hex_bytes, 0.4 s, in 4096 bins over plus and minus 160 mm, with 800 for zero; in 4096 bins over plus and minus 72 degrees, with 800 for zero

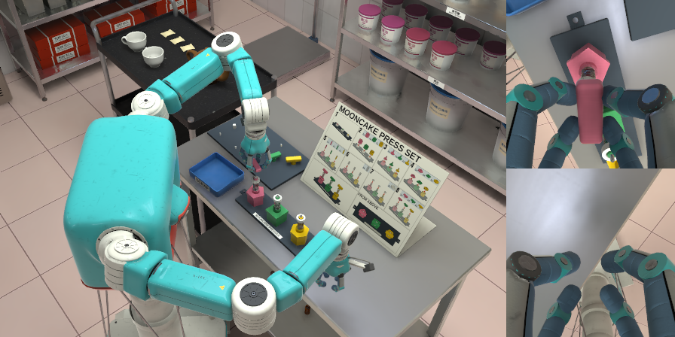R 200 1236 812, -1 100 0, -92 -1 -39, 27, tips 0 -20 123, 20 0 123, 0 20 123, -20 0 123. L 0 1171 1190, 0 100 1, 39 -1 92, 23, tips 0 18 122, 20 0 122, 0 -19 122, -19 0 122. Base. Camera 1339, 0 71 71, 100 1 0

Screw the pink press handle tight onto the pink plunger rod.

800800800800800800C998008008008008008008008008008008008007C378A7DB7FA80A7D7F00800800800800800800800800800800800800800800800
